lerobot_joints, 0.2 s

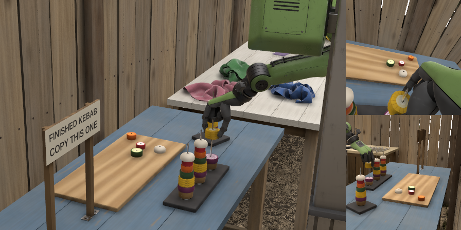R joints -45 32 124 -40 61, 266 -259 142, 12 26 -96, 90 -43 0, 25, tips 15 19 124, 16 73 126, 7 45 63, -10 43 56. Torso joints 925. Base. Camera -91 1356 802, 27 -90 -35, -95 -30 3
{"j1.pos": -45.5, "j2.pos": 31.8, "j3.pos": 124.0, "j4.pos": -39.6, "j5.pos": 61.5, "grip.pos": 26, "thumb_x.pos": 15.5, "thumb_y.pos": 19.5, "thumb_z.pos": 123.9, "index_x.pos": 15.5, "index_y.pos": 73.2, "index_z.pos": 125.7, "middle_x.pos": 6.6, "middle_y.pos": 45.0, "middle_z.pos": 63.0, "ring_x.pos": -10.1, "ring_y.pos": 43.4, "ring_z.pos": 55.7, "t1.pos": 924.9, "forward.pos": 0.0, "left.pos": 0.0, "turn_left.pos": 0.0}

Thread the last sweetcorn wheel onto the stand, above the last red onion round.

{"j1.pos": -43.1, "j2.pos": 26.0, "j3.pos": 114.1, "j4.pos": -30.2, "j5.pos": 60.3, "grip.pos": 10, "thumb_x.pos": 16.5, "thumb_y.pos": 28.0, "thumb_z.pos": 122.5, "index_x.pos": 16.3, "index_y.pos": 64.6, "index_z.pos": 124.3, "middle_x.pos": 6.6, "middle_y.pos": 45.0, "middle_z.pos": 62.9, "ring_x.pos": -10.1, "ring_y.pos": 43.5, "ring_z.pos": 55.8, "t1.pos": 924.9, "forward.pos": -0.1, "left.pos": 0.0, "turn_left.pos": 0.0}
